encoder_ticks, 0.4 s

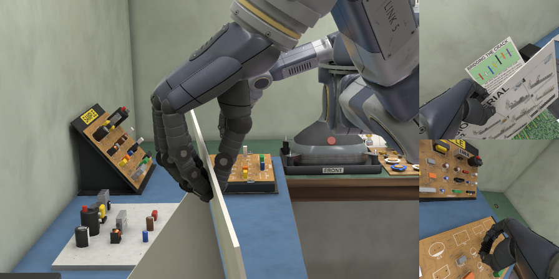R joints 78 100 -107 98 56 -58 80, 492 -469 127, 4 -4 -100, 73 -68 6, 24, tips 16 27 124, 24 62 125, 5 70 126, -10 43 56, -22 42 51. L joints 104 101 -39 35 85 -110 -45, 170 715 377, -3 -10 -99, -97 -24 5, 0, tips 16 -39 124, 22 -52 125, 3 -50 124, -12 -48 122, -28 -50 109. Torso joints 541. Base. Camera 7 1209 531, 30 -93 -22, -95 -30 -3
2933,3190,834,3167,2689,1391,2954,24,16,27,124,24,62,125,5,70,126,-10,43,56,-22,42,51,3233,3193,1599,2448,3013,802,1533,0,16,-39,124,22,-52,125,3,-50,124,-12,-48,122,-28,-50,109,541,0,0,2048

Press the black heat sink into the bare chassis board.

2883,3155,805,3069,2677,1236,3161,9,14,46,118,23,59,123,6,53,119,-11,43,56,-21,41,51,3233,3196,1600,2445,3014,800,1532,0,17,-73,106,18,-28,112,5,-41,119,-11,-43,120,-28,-50,109,540,0,0,2048
